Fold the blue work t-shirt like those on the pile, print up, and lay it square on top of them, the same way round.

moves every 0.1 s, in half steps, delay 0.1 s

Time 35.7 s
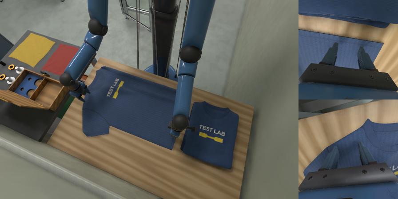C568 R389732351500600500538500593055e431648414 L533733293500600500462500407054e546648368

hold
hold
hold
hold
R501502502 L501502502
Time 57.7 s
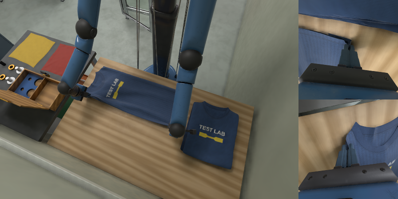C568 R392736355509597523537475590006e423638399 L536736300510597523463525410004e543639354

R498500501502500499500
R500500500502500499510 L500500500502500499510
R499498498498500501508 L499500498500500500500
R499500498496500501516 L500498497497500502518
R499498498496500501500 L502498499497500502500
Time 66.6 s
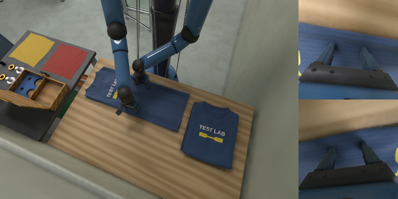C568 R466739332500600500407500538069e458646404 L483739374500600499593500462064e552657407

hold
hold
R500502500502500499492 L500502500502500499492
hold
hold
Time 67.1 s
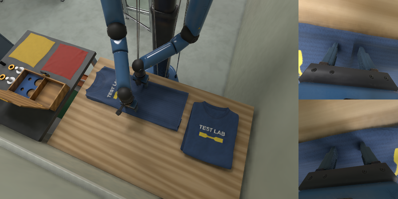C568 R466739332500600500407500538063e458646404 L482739374500600500593500462054e552657407

hold
hold
hold
R498502501500500500492 L500504500500500500492
hold
hold
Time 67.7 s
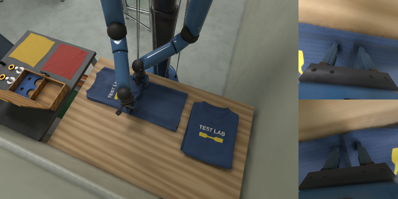C568 R466739332500600500407500538047e458646404 L482739374500600500593500462054e551657407

hold
L503502500
hold
R501502502
R501502502500500500492 L500502500500500500492
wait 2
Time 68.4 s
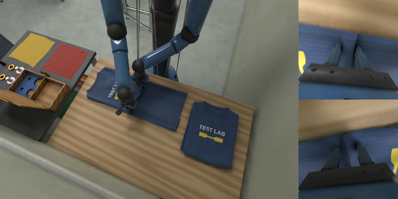C568 R466739332500600500407500538047e458646404 L482739374500600500593500462039e552657407

hold
hold
hold
R498502501500500500492 L501502502500500500492
hold
hold
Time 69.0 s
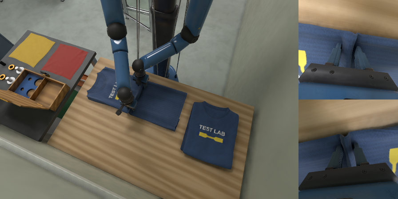C568 R466739332500600500407500538031e458647404 L482739374500600500593500462039e552657407

hold
hold
hold
R500502500501500502492 L502502499500500500492
hold
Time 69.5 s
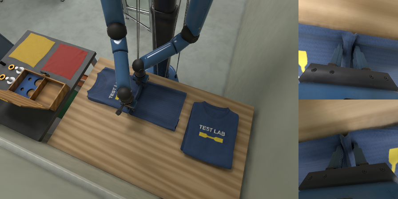C568 R466739332500600500407500538031e458647404 L483739374500600500593500462025e552657407

L500502500
hold
hold
hold
R500502503500500500492 L500502500502500499492
hold
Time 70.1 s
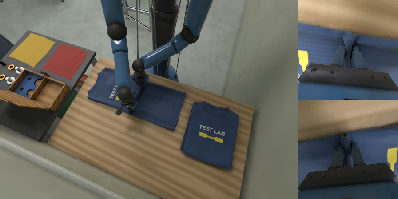C568 R466739332500600500407500538017e458646404 L483739374500600500593500462024e552657407

L500502500500500500492
R500502500
hold
hold
R498502501500500500493 L500502500500500500492
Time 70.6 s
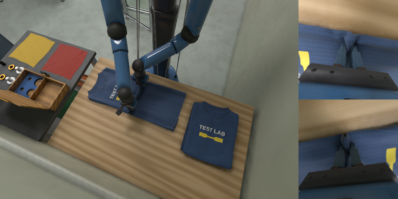C568 R466739332500600500407500538016e458646404 L483739374500600500593500462016e552657407

hold
hold
hold
hold
hold
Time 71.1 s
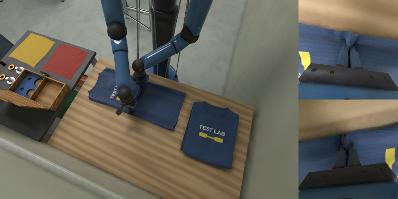C568 R466739332500600500407500538010e458646404 L483739374500600500593500462009e552657407

R500502500500500500495
R500502500500500500495
hold
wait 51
R498492501 L500492500501500502500
R498484501500500497500 L500484500
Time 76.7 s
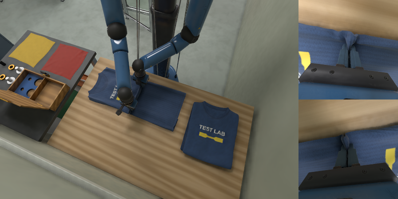C568 R466739332500600500407500538008e458646404 L483739374500600500593500462009e552657407

R500478500499500496500 L501478502501500502500
R501472502499500496500 L501472502502500503500
R501468502498500497500 L501468502
R500466500498500497500 L500466500501500504500
R500464500499500496500 L500464500501500504500
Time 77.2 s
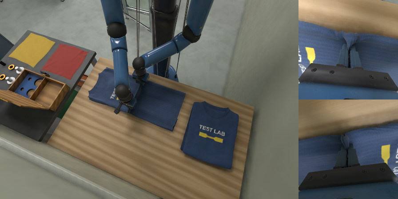C568 R466732332503600498408503538008e457649409 L483732374498600501593503462008e554657408

R500460500498498494500 L500462500501500504500
R500458500498498494500 L500458500504500505500
R500456500498500494500 L500456500504500505500
R500454500498500494500 L500454500502500506500
R500454503498500494500 L500452500503500508500
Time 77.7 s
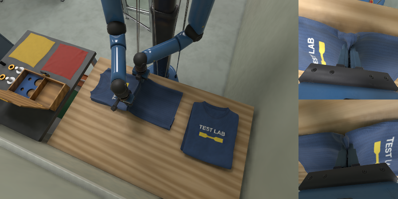C568 R466721332507600496408508537008e455651413 L483721374493600503592508462008e557657410

R501450502500500493500 L500450500503500508500
R502448499498500491500 L500450500503500508500
R499448498497500492500 L500448500503500508500
R499448498495500494500 L499448498502500509500
R499448498495500494500 L499448498501500512500
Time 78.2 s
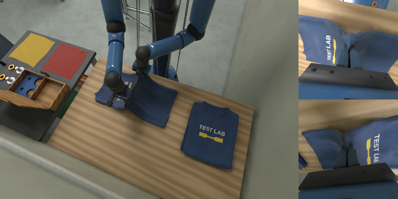C568 R465705332514599493408516537008e454652416 L483705373484599506591517463008e560657412

R498448497494500492500 L499448496502500513500
R499448496492502493500 L498448494501498512500
R498448494492502493500 L496448495500498513500
R498450494492500493500 L496450495500498513500
R497452492492502493500 L498452494500498513500
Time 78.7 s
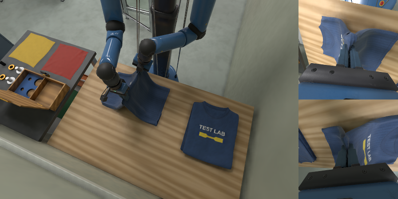C568 R465692331520597487410523537008e453652417 L482692372473596507589527464008e561657413

R497454492494502495500 L495454494498498511500
R497454492492502496500 L495456494497500510500
R495456494492502496500 L497456492496500511500
R495460494494504495500 L498458491496498511500
R495462494494504495500 L498462491494498509500
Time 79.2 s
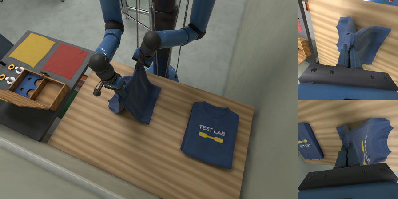C568 R464679329524595480412530536008e452652416 L481679370463593504586536464008e561657413

R495464494493504498500 L497464492494500509500
R496466491493504498500 L497468492496500508500
R494470492493504498500 L498470491496498508500
R495474494495504496500 L500472493495498506500
R496476495495504496500 L498476494495498506500
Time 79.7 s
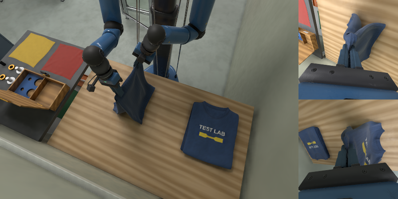C568 R462670327526593473414535538008e451651414 L481670368455589500583542464008e560657413

R496478495 L498480494495500506500
R498482497497502500500 L499482496496500505500
R499490498497502500500 L500490497
hold
hold
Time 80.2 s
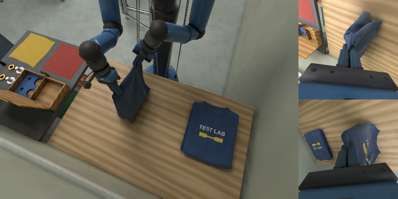C568 R462665326526592469416537539008e451651413 L480665367451587496582544463008e559657413

hold
hold
hold
R500498500 L500498500
hold
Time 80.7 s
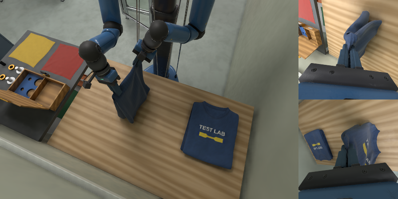C568 R462665326526591469416537539008e451651413 L480665366451587496582544463008e559657413

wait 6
R500500500
hold
R500498500 L500498500498500501500
R498490497496502498500 L500490497496500501500
R494480495495506496500 L500480493492500503500
R492474493495506496500 L499474488491500504500
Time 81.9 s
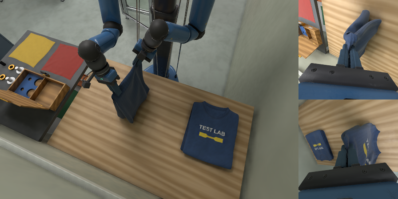C568 R461663325526591467416538539008e451651413 L480663366451587494581544462008e559657413

R491472492495506496500 L499472488491500504500
R491472492495508496500 L499472488490502503500
R490470490495510496500 L500472487488502504500
R488472491495510496500 L499472486490502503500
R490474493495508496500 L501474484490504503500
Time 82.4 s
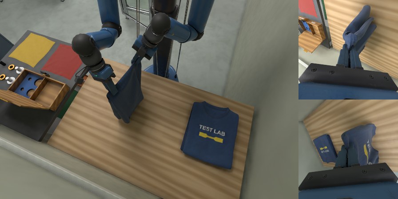C568 R458656323526588461421543544008e450650411 L480656362447584486579543457008e558657412

R488480491495510496500 L501480484491506502500
R486486491498512497500 L501484484492506499500
R486488491498512497500 L501486482490508497500
R487488492498512497500 L501488482488510494500
R488490491499512496500 L503490480486510491500
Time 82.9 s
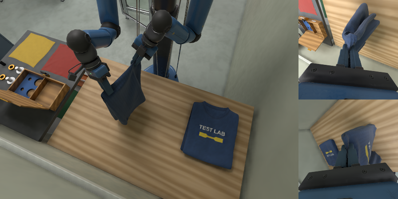C568 R455651320525586456427547550008e448649409 L480651357447583482577538448008e554657408

R487490490498512494500 L504490479483512488500
R487490492498514494500 L506492478481514484500
R485492494499516496500 L506492478480514483500
R485494494499516496500 L506492475477516482500
R488494494499516496500 L509494476476518481500
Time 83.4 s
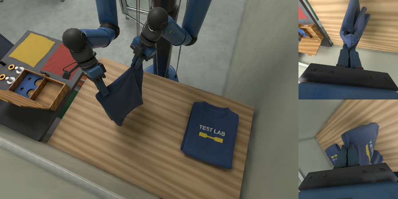C568 R451649318523585452437551559008e447648408 L482649350457586472572514432008e548657403

R489492496499516496500 L509494476476518481500
R490492497499518496500 L509492476474518482500
R492494499501518494500 L510492477477518482500
R494494502501518494500 L510494477478518484500
R494494502499518496500 L512494476480518483500
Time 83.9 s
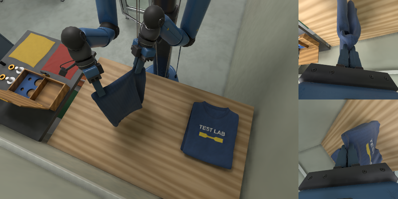C568 R448647317518584448451553569008e447648408 L484647343466585460558485420008e546657401

R494496502500518497500 L513494478481518482500
R497496502500518497500 L514494475483518480500
R500494503499518496500 L514496475482518479500
R500494503501518494500 L514496475483516478500
R501496504502520496500 L515496474483514478500
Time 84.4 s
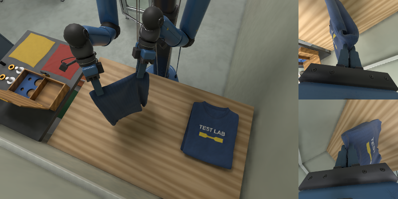C568 R447646318513583446463555575008e448649410 L488646337473583451540464416008e545657400

R502496506500520497500 L515496474484514479500
R505496506499520496500 L516496475484514479500
R506494508499520496500 L516494475486514481495
R507496510499518496500 L518494477488514484500
R510496510498518494500 L518494477489514486500
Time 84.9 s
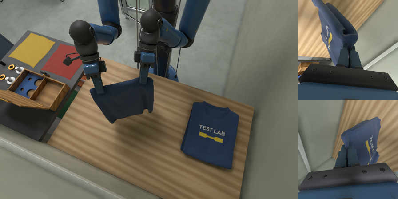C568 R448645320505583444482556581007e450650411 L492645329482580442518445418007e544656399

R512494509498520494500 L518494477492514486500
R514494512498520494500 L518496477493514488500
R515494514498520494500 L519494478494514489500
R518494514496520495500 L520494480494514489500
R521494514496520495500 L520494480496516491500
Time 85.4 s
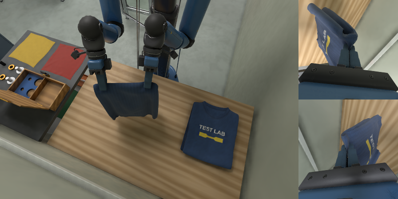C568 R452644322499582442499558582007e452651414 L497644323483578440502440420006e544656398

R521494514496518495500 L520494480496516491500
R522494513495518496500 L518492481493514490500
R522496513495518496500 L517494482493512490500
R522496513496516495500 L517496482494512492500
R521494512496514495500 L516496485495512494500
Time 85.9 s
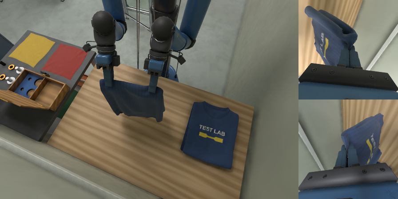C568 R459642326492579439516561578007e457652418 L503643317481576438484436425006e545656397

R521494512495514496500 L516496488497510492500
R521496514496514498500 L514496489496510491500
R521496514496512498500 L514496489494508492500
R522496513496512498500 L514496492495508494500
R522496513496512498500 L515496494496508495500
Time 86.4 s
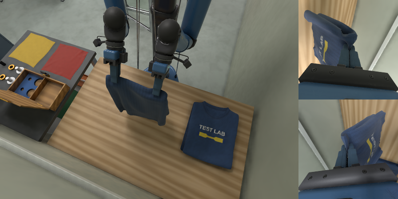C568 R464641330486577438526563573007e459653420 L506642314481575437474434429006e546656397

R521498514496510498500 L514496495496508495500
R520498513496510498500 L513498498495506494500
R518498511496510498500 L513498498496506495500
R516498511496508498500 L510496497496506495500
R510498507 L506498498
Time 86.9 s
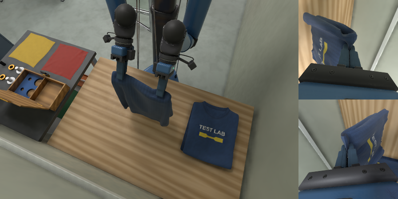C568 R469641333481575437534566567007e461654423 L510641313480574436467434433006e548657398

hold
hold
L500498500
hold
hold
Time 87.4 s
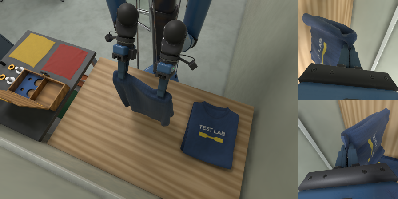C568 R470641333481575436535566567007e462654423 L510641313480574436466433434006e548657398

hold
hold
hold
hold
hold
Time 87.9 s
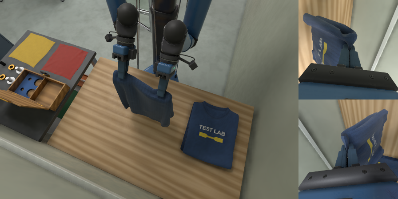C568 R470641333481575436535566567007e462654423 L510641313480574436466433434006e548657398

hold
hold
hold
hold
hold
hold
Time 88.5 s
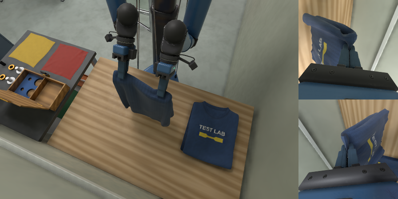C568 R470641333481575436535566567007e462654423 L510641313480574436466433434006e548657398

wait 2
B500501500
B498504501
B495509502
B492515503
B490520504
B488524506
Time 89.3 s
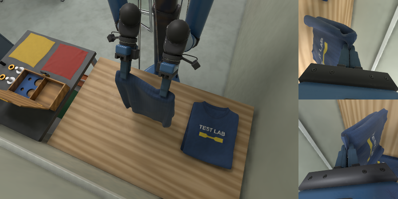C568 R474641333482575436534566567007e466654424 L514641313481574436466434434006e552657398

B486527506
B484531507
B482534508
B481537508
B479539508
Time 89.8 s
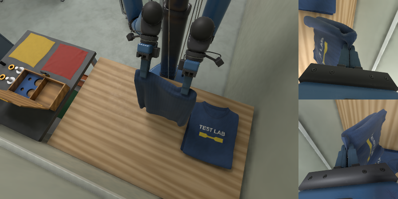C568 R496641334483575436533566568007e485654424 L536641315483574435468433433006e571657401

B478541509
B478543510
B478544510
B477544509
B477543509
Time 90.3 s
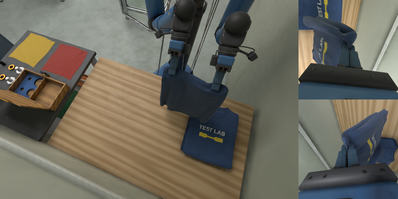C568 R526641337485575435530566569007e512654426 L568641319485574434470433432006e599657406

B478542510
B479540509
B480539509
B481537508
B482534507
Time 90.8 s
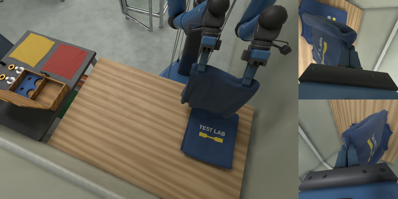C568 R556641341488575435528566570007e538654430 L598641324487574434473433431006e626657413

B484530507
B486527506
B488523505
B491518504
B493514503
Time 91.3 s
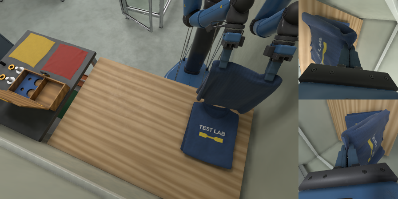C568 R577641344489575434526566571007e557654432 L620641329489574434474433430006e645657418

B495509502
B498504501
hold
hold
hold
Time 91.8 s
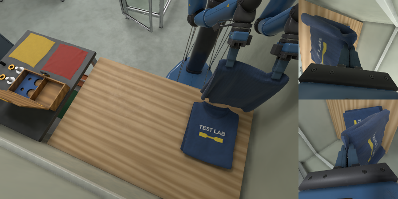C568 R583641345490575434525566571007e562654433 L625641330489574434475433430006e650657419

hold
hold
hold
hold
hold
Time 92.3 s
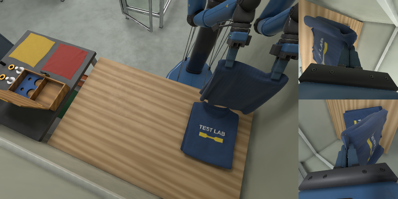C568 R582641345490575434525566571007e562654433 L625641330489574434475433430006e650657419

hold
hold
hold
hold
hold
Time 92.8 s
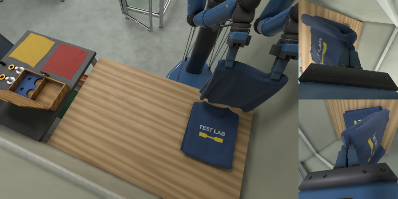C568 R582641345490575434525566571007e562654433 L625641330489574434475433430006e650657419

hold
hold
hold
hold
hold
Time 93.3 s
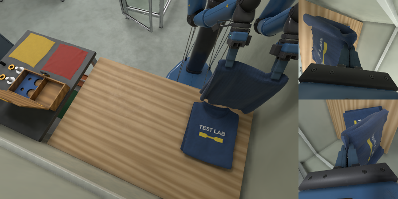C568 R582641345490575434525566571007e562654433 L625641330489574434475433430006e650657419

hold
hold
hold
hold
hold
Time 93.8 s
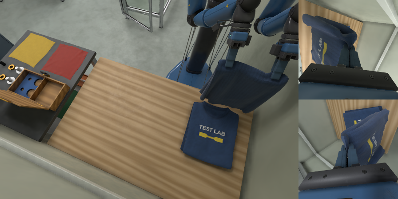C568 R582641345490575434525566571007e562654433 L625641330489574434475433430006e650657419

hold
hold
hold
hold
R500508500 L500506500502500499500
R500516500 L500516500503500498500
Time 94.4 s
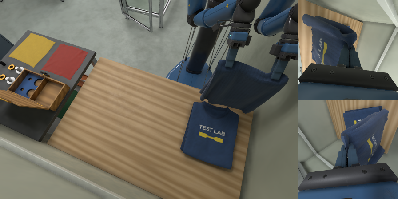C568 R582641345490575434525566571007e562654433 L625641330489574434475433430006e650657419

R499520498502500499500 L498520501503500498500
R499522498503500498500 L497522499503500498500
R498526497503500498500 L498524497503500498500
R497526495505500497500 L499526494504500500500
R495526491506500499500 L497528490506500499500
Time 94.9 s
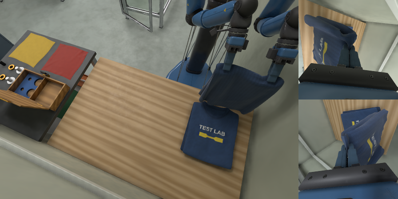C568 R582648344491577436526563573007e560655435 L624648329490577437474437427006e651657421

R494528485506500499500 L495528487505500497500
R491530480505500497500 L491530480505500497500
R489528476507500496500 L489530476507500496500
R491530475507500496500 L490530474508500498500
R492532473507500496500 L492530473508500498500
